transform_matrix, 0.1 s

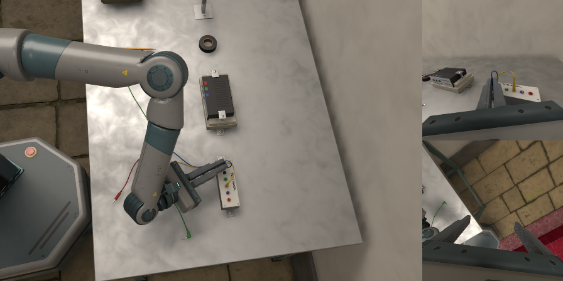R 693 -77 213, 0 0 -100, 0 -100 0, 128. L 664 397 61, 41 88 -26, 91 -42 0, 6. Camera 748 30 1179, -12 35 -93, 85 53 8
right matrix: 1.000 -0.001 -0.001 0.693 -0.001 -1.000 -0.001 -0.077 -0.001 0.001 -1.000 0.213; gripper: 0.128
left matrix: 0.109 0.906 0.410 0.664 0.233 -0.424 0.875 0.397 0.966 0.000 -0.257 0.061; gripper: 0.006

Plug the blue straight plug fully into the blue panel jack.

left matrix: 0.117 0.905 0.408 0.663 0.243 -0.425 0.872 0.398 0.963 -0.003 -0.269 0.051; gripper: 0.000
